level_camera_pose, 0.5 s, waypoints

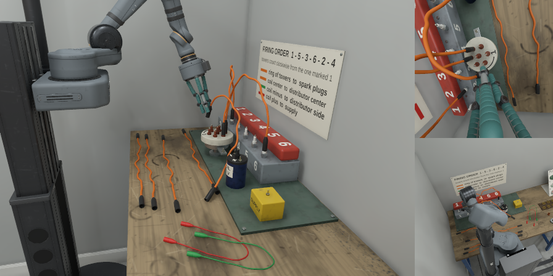R 6 322 1136, 36 92 -15, -74 18 -65, 20. Base. Camera 515, 1 37 93, 100 -3 0
R502581534536592485426518435020 B500500500

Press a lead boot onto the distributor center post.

R510581525555582484436529429010
